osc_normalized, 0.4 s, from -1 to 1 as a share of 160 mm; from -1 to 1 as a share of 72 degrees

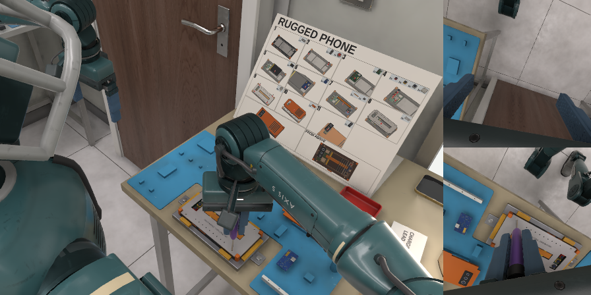R 324 -165 946, 0 0 -100, -69 72 0, 14. L 318 239 1004, 1 2 -100, -15 99 2, 110. Base. Camera 15 -400 1495, 55 49 -68, 68 -73 3

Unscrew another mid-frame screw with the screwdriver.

[0.000, -0.002, 0.068, -0.001, -0.001, -0.386, 1.00, 0.000, 0.000, 0.000, 0.000, 0.000, 0.000, -1.00, 0.000, 0.000, 0.000]
